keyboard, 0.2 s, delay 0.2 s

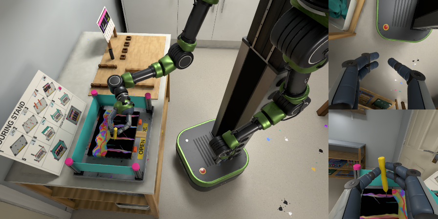R -219 741 421, -19 3 -98, -96 -24 18, 7, tips 0 -13 145, 12 11 146, -12 11 145. L 284 1075 415, -4 100 -2, 93 4 37, 20, tips 0 19 145, 12 -18 146, -12 -18 146. Base. Camera 1748, -2 82 58, 100 2 0

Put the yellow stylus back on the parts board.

R> a9 r12 w44 e5 l1 x7
